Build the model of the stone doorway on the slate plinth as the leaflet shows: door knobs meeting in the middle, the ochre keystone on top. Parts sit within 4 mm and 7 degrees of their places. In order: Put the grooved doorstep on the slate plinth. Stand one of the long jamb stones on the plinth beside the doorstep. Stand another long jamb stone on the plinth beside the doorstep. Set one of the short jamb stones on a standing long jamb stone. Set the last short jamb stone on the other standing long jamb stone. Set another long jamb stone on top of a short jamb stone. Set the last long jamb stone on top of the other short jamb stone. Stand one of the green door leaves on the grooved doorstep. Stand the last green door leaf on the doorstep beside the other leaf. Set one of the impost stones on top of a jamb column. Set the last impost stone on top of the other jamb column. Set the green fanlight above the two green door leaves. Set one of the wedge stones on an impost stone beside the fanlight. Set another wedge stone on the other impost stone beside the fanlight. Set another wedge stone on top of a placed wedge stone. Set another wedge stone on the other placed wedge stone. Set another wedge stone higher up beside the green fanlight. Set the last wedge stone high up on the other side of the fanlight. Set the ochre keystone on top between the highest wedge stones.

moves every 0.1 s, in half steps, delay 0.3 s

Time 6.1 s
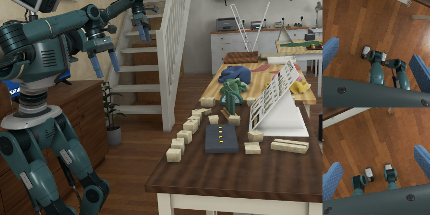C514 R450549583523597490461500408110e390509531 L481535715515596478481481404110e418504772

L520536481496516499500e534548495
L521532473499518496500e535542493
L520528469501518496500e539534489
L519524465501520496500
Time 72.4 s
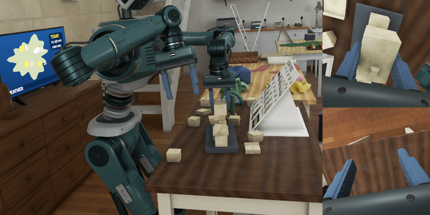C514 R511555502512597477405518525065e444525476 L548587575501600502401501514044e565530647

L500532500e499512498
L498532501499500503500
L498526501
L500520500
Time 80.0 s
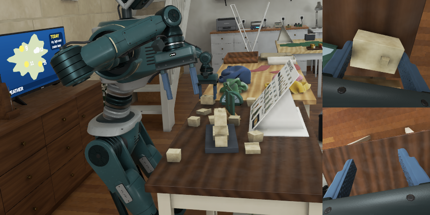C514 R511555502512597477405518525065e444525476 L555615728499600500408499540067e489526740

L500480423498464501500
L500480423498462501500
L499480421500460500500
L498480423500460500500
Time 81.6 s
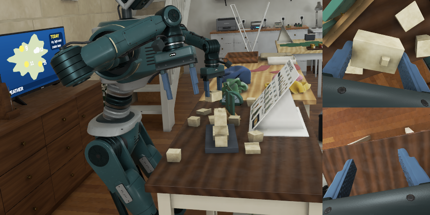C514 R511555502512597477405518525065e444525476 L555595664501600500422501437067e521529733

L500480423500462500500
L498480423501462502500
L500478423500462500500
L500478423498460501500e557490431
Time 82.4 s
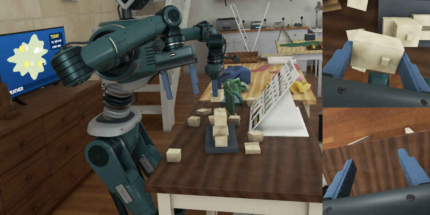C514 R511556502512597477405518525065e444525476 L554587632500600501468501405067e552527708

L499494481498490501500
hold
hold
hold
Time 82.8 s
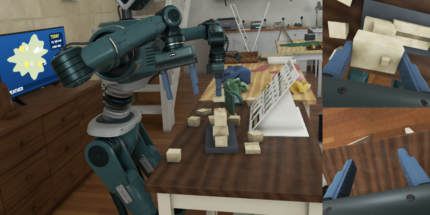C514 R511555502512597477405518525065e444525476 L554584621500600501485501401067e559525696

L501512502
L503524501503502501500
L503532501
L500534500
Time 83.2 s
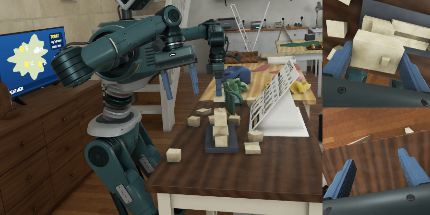C514 R511555502512597477405518525065e444525476 L554584621500600501486501401067e559525696

L498528501
L500520500
L502512499
L500510500
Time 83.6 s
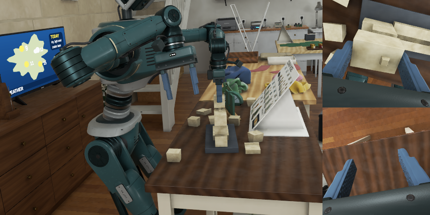C514 R511556502512597477405518525065e444525476 L554591621500600502485502401067e560528695

hold
hold
L500502500500500500523
hold
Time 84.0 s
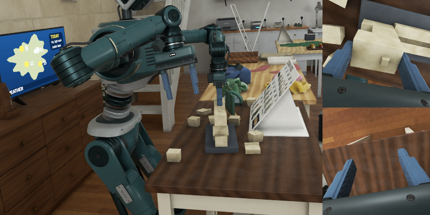C514 R511555502512597477405518525065e444525476 L555594621500600502485502401067e560530695

hold
hold
hold
hold
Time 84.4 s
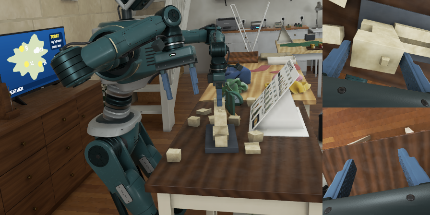C514 R511556502512597477405518525065e444525476 L555594621500600502485502401081e560530695

hold
L500486500
L500466500
L503448507500494500500
L508436520500484500460e487460522
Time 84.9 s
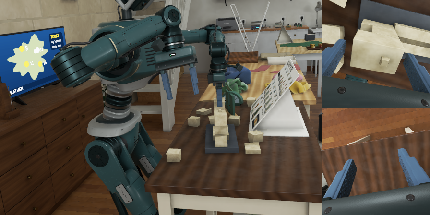C514 R511556502512597477405518525065e444525476 L555594621500600502485502401090e560530695

L511450534500472500460e481472533
L515478544500466500460e474490544
L515502548501462502460
L515510550501460502466
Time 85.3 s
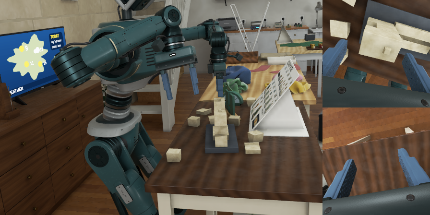C514 R511556502512597478405518525065e444525476 L556583624500600502493502400082e558525697

L515508550500460500500
L515510550502460499500
L515510550502460499500
L517510549500460500500
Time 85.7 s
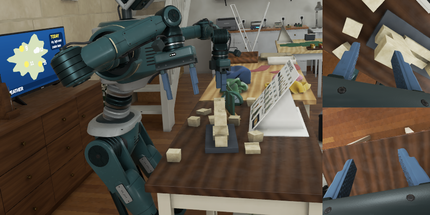C514 R511556502512597478405518525065e444525476 L559583634499600502521502402046e553524707

L517508549500460500500
L517508549500460500500
L515508550500460500500
L515510550500460500500
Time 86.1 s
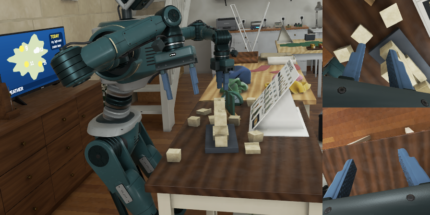C514 R511556502512597478405518525065e444525476 L562585645499600501549502413034e545526716

L516510552502460499500
L517510549502462499500
L517508549500460500500
L515508550500460500500
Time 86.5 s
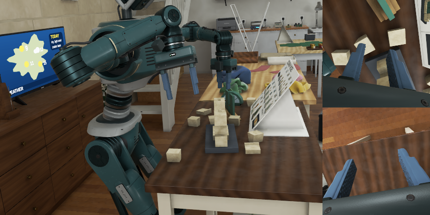C514 R511555502512597478405518525065e444525476 L565586655498600501572502430034e537527723

L515508550500460500500
L515508550500462500500
L517508549502460499500
L517510549502460499500
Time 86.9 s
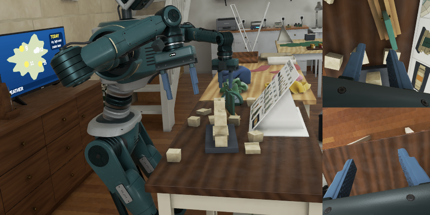C514 R511555502512597478405518525065e444525476 L569588666498600501589502454034e530528728

L517510549500460500500
L515508550500462500500
L512506541500468500500
L509504529500478500500
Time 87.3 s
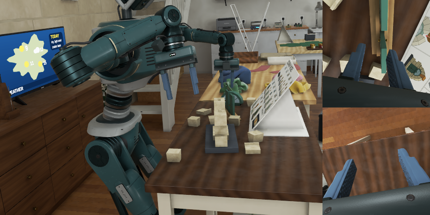C514 R511556502512597478405518525065e444525476 L572590676498600501598502481034e524528732

L504504516502488499500
L502502506
hold
L500500500500500500500
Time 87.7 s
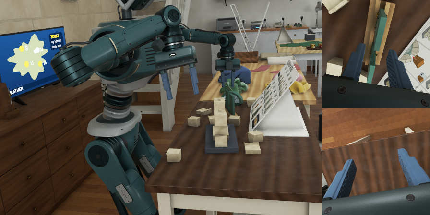C514 R511555502512597478405518525065e444525476 L574591684498600500600502502034e520528734

hold
L499510509
L500524517499498498500
L500538522
L500544517
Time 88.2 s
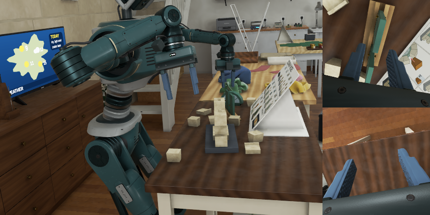C514 R511555502512597477405518525065e444525476 L574592684498600501600502503034e520528734

L499546509
L501540502
L500526500
L500512500
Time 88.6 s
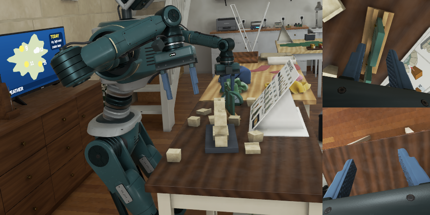C514 R511555502512597477405518525065e444525476 L574599688499600500600501504034e518529734

hold
L500500500500500500466
hold
L500500500
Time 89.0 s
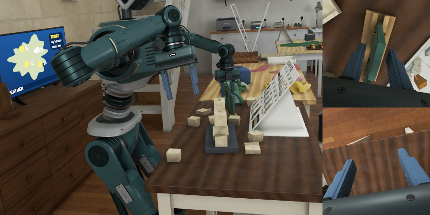C514 R511555502512597477405518525065e444525476 L574605688499600500600501504034e519530734

hold
hold
hold
hold
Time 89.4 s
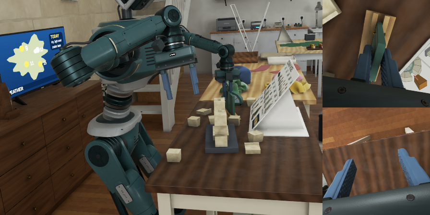C514 R511555502512597477405518525065e444525476 L574605688499600500600501504011e519530734

hold
L500482500
L500460500
L500434500500510500500
L500420500500524500500
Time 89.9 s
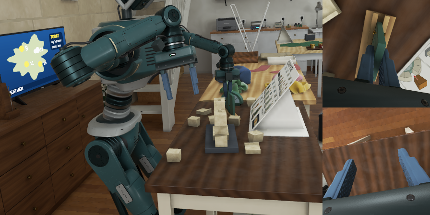C514 R511556502512597477405518525065e444525476 L574604688499600501600501504009e519530734

L500424500500534500500
L500438500500538500500
L500450500500538500500
L500452500500538500500
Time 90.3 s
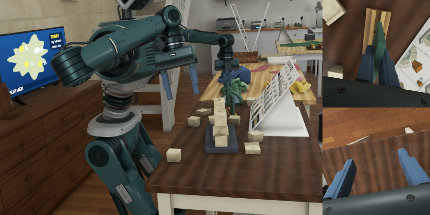C514 R511555502512597477405518525065e444525476 L574590688499600500600501493009e516528735

L500454500502538499500
L499452498502540499500
L499456496500540500500
L497460493501538502500
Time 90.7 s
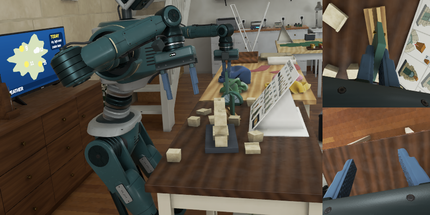C514 R511555502512597477405518525065e444525476 L574579688500600500594500465009e516527735

L497466488500538500500
L496468484500540500500
L495472481500538500500
L493476477500538500500e514490492
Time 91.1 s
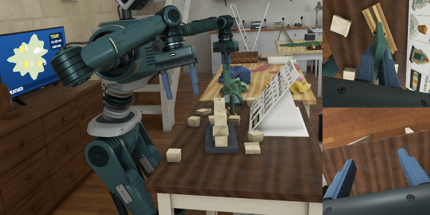C514 R511555502512597477405518525065e444525476 L574570687499600501580501440009e517527735

L494480472500540500500e517488493
Re498496501 L493482471500540500500e518490491
L491486467500538500500e519496488
L490490463500538500500e519494488
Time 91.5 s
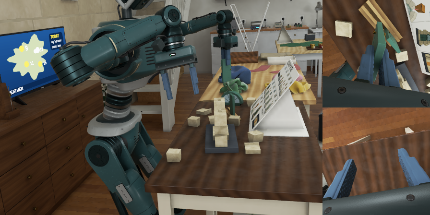C514 R511555502512597477405518525065e444525476 L573565682500600500560500420009e519526734

L488494459500538500500
L488496458500538500500
L486498454499540503500
L487500451499540503500
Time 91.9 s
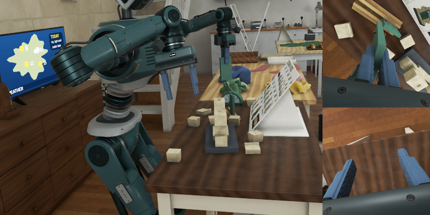C514 R511556502512597477405518525065e444525476 L571562675500600501535501406009e523524732

L488500453500538500500
L488500453499538498500
L486500454500540500500
L487500451500540500500
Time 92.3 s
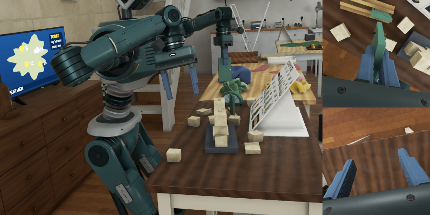C514 R511555502512597477405518525065e444525476 L568562666499600500507500400009e529522729

L487500451500540500500
L488500453498538501500
L487500456498538501500
L486498454500538500500e531488471
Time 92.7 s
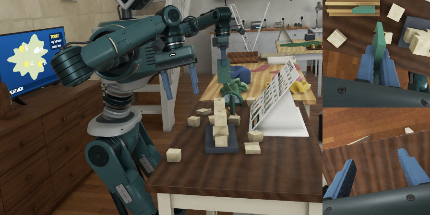C514 R511556502512597477405518525065e444525476 L566562655500600501478501403009e536521724

L488498453500538500500e532484466
L487500451500540500500
L488502453500540500500
L486502454500538500500
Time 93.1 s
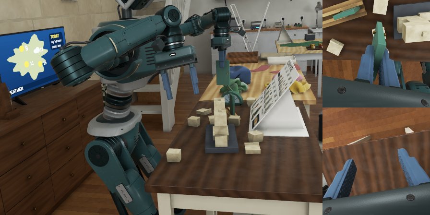C514 R511555502512597477405518525065e444525476 L563561646499600501451500413009e543520718

L488502453500538500500
L488504453500540500500
L489504455498540501500
L486504454498538501500
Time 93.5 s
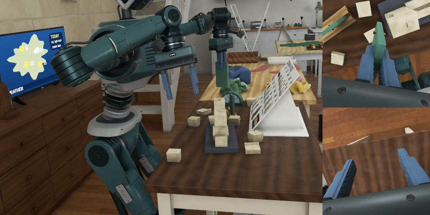C514 R511555502512597477405518525065e444525476 L560562636499600501429500430009e549518710

L486506454500538500500
L488506453500538500500
L488506453500540500500
L489506455500540500500
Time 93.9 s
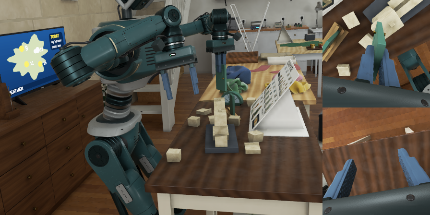C514 R511555502512597477405518525065e444525476 L558563626499600501412500453009e555518702

L487508456499538498500
L486508454499538498500e517496455
L486508454500538500500
L490508457500536500500
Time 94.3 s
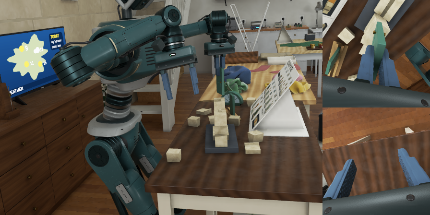C514 R511555502512597477405518525065e444525476 L555564616499600502402500480009e561518692

L491508467500530500500
L493504477500520500500
L496502489500510500500
hold
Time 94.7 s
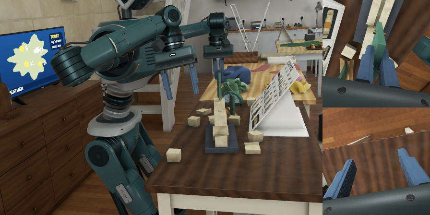C514 R511556502512597477405518525065e444525476 L553566607500600502400500507009e564518682

hold
hold
L503508501
L503518501
L501520502
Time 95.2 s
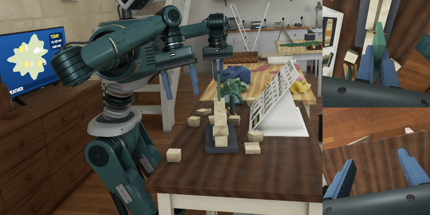C514 R511556502512597477405518525065e444525476 L552567605500600502401500514009e565519678

L500518500
L500516500
L500514500
L500512500
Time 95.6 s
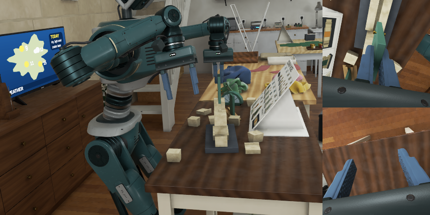C514 R511556502512597477405518525065e444525476 L552570605500600502401500514009e565520678

L500510500
hold
hold
hold
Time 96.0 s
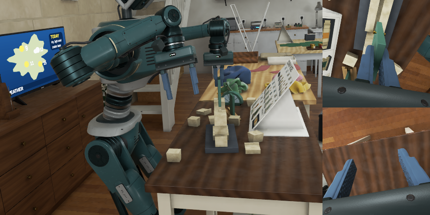C514 R511555502512597477405518525065e444525476 L552573605500600502401500514009e565522679

L500516500
L500536500
L500554500
L500560500
